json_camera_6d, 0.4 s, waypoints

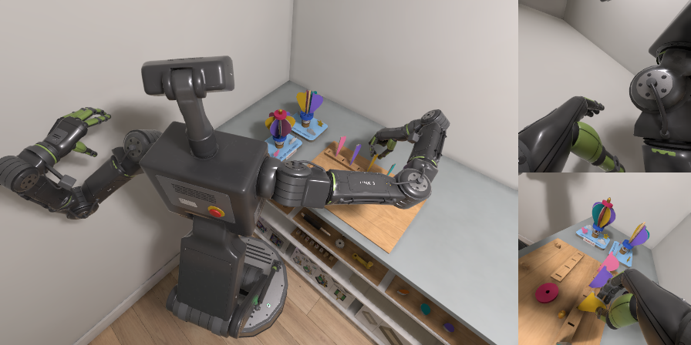R 456 -70 1008, -10 71 69, -72 -53 44, 10, tips 15 34 124, 24 59 126, 6 59 125, -10 40 66, -22 39 60. L -459 -108 749, 12 -11 99, -38 91 15, 96, tips 15 12 123, 21 -106 124, 4 -106 125, -13 -107 122, -28 -104 102. Base. Camera 879, -4 -61 -79
{"right": {"position": [0.456, -0.070, 1.008], "rotation": [-0.685, 0.457, -0.567, -0.722, -0.533, 0.442], "gripper": 0.010, "thumb": [0.015, 0.034, 0.124], "index": [0.024, 0.059, 0.126], "middle": [0.006, 0.059, 0.125], "ring": [-0.010, 0.040, 0.066], "little": [-0.022, 0.039, 0.060]}, "left": {"position": [-0.459, -0.108, 0.749], "rotation": [0.917, 0.393, -0.069, -0.380, 0.913, 0.150], "gripper": 0.096, "thumb": [0.015, 0.012, 0.123], "index": [0.021, -0.106, 0.124], "middle": [0.004, -0.106, 0.125], "ring": [-0.013, -0.107, 0.122], "little": [-0.028, -0.104, 0.102]}, "base": [0.000, 0.000, 0.000]}

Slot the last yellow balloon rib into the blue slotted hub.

{"right": {"position": [0.455, -0.070, 1.008], "rotation": [-0.686, 0.457, -0.566, -0.721, -0.532, 0.444], "gripper": 0.000, "thumb": [0.015, 0.039, 0.124], "index": [0.024, 0.053, 0.125], "middle": [0.006, 0.055, 0.125], "ring": [-0.010, 0.040, 0.066], "little": [-0.021, 0.039, 0.060]}, "left": {"position": [-0.459, -0.108, 0.749], "rotation": [0.917, 0.393, -0.070, -0.380, 0.913, 0.149], "gripper": 0.096, "thumb": [0.015, 0.012, 0.123], "index": [0.021, -0.106, 0.124], "middle": [0.004, -0.106, 0.125], "ring": [-0.013, -0.107, 0.122], "little": [-0.028, -0.104, 0.102]}, "base": [0.000, 0.000, 0.000]}
